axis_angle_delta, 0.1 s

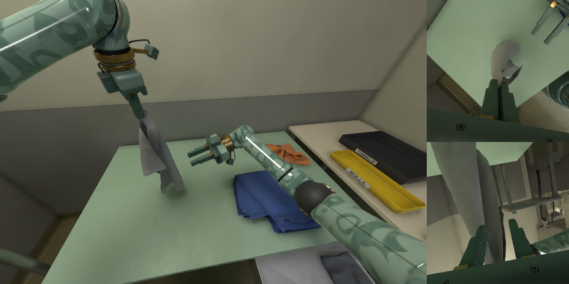R 521 11 1042, -22 95 -21, -97 -23 0, 34. L 527 141 1229, 17 3 -98, -83 -54 -16, 3. Base. Head -8 38. Camera 145 -12 1407, 78 -11 -62, -14 -99 0

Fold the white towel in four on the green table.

right position: -1.1 2.8 0.7; rotation: 0.94 0.34 0.00 1.1; gripper: 3.0
left position: 0.0 0.0 0.0; rotation: -0.19 -0.27 -0.94 0.1; gripper: 0.4
base: 0.0 0.0 0.0
